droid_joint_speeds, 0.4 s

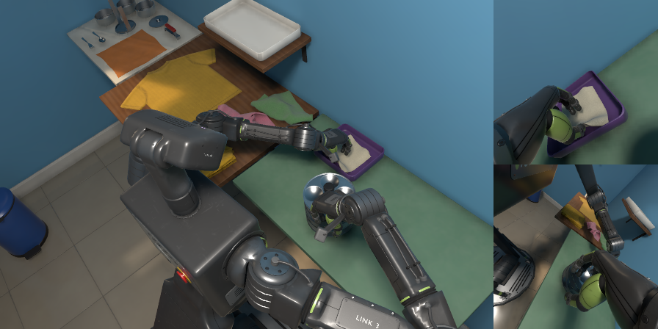R joints 70 73 -62 141 102 -64 -15, 280 -156 223, -1 -1 -100, 16 99 -1, 41, tips 15 19 124, 24 75 125, 6 74 126, -10 40 66, -21 39 60. L joints 60 24 -79 86 23 -62 66, 589 58 43, 13 -2 -99, -99 10 -14, 26, tips 15 -26 124, 24 -67 125, 6 -67 125, -10 -41 66, -21 -39 59. Torso joints 441. Base. Camera -121 -529 1182, 33 55 -77, 72 -67 -18

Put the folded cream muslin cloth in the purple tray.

[0.00, 0.00, 0.00, 0.00, 0.00, 0.00, 0.00, 0.58, 0.000, 0.000, 0.000, 0.000, 0.000, 0.000, 0.000, 0.000, 0.000, 0.000, 0.000, 0.000, 0.000, 0.000, 0.000, 0.13, 0.26, 0.07, 0.43, 0.19, -0.23, -0.03, 0.28, 0.000, 0.055, 0.000, 0.000, -0.055, 0.000, 0.001, -0.055, 0.001, 0.000, 0.000, 0.000, 0.000, 0.000, 0.000, 0.000, 0.000, 0.000, 0.000]
